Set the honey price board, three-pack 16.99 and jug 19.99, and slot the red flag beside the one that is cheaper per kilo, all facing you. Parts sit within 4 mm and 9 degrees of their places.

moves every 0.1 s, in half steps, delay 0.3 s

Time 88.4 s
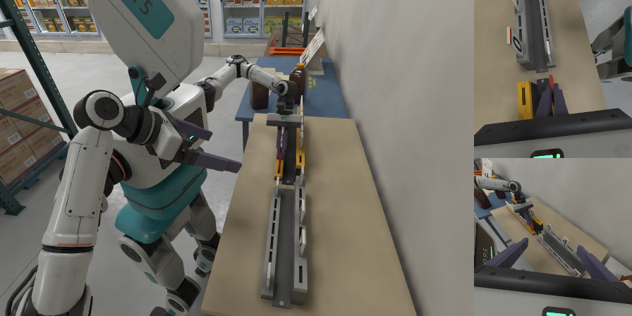C538 R486593370568561541550503413128e428600287 L535666450491589455402500520006e495602538

hold
L498500501
L498504501
L498510501
L498512501
L500510500
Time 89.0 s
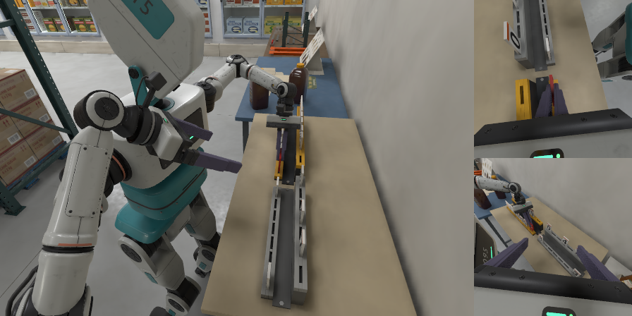C538 R486593370568561541550503413128e428600287 L535667450491589456402500520006e494602538

L500510500
L500510500
L500510500
L500510500
L500512500
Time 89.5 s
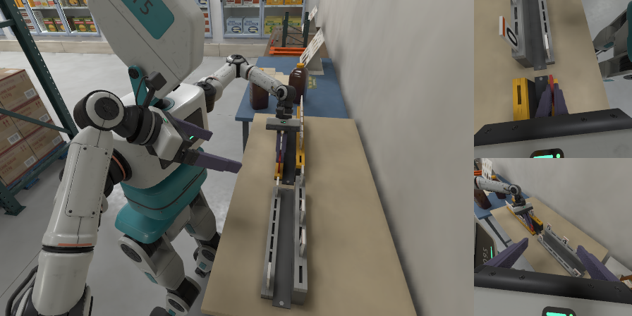C538 R486593370568561541550503413128e428600287 L535670450491589456402500520006e494602538

L500510500
hold
hold
L500500500500500500524
hold
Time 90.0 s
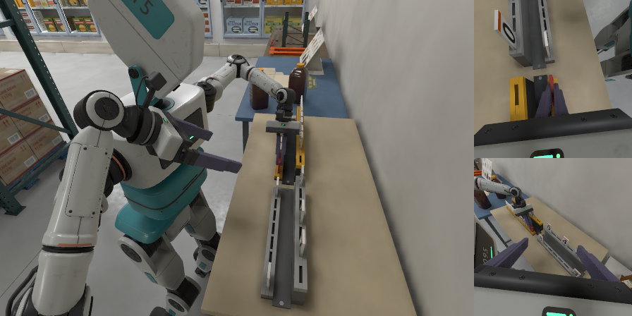C538 R486593370568561541550503413128e428600287 L535673450491589456402500520006e495602538

hold
hold
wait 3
L500484500
L500462500e496504505
L497438502e491506505
